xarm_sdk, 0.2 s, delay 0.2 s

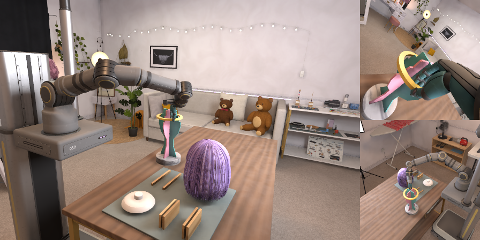R 412 356 259, -16 16 -98, -58 78 22, 9, tips 11 27 105, 18 49 107, 4 50 107. Base. Camera 874 -575 522, -40 88 -25, 90 42 5
arm.set_servo_cartesian([412.2, 355.6, 259.5, 167.3, -1.9, -142.8])
arm.set_gripper_position(100)
arm.move_thumb(10.6, 27.4, 105.4)
arm.move_index(18.3, 48.6, 106.6)
arm.move_middle(3.7, 50.5, 107.4)
base.move(0.0, 0.0, 0.0)

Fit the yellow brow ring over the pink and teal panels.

arm.set_servo_cartesian([412.1, 355.2, 244.1, 167.3, -1.9, -142.9])
arm.set_gripper_position(0)
arm.move_thumb(10.3, 36.9, 102.8)
arm.move_index(17.9, 43.9, 105.2)
arm.move_middle(3.9, 44.5, 105.0)
base.move(-0.2, -0.1, 0.0)
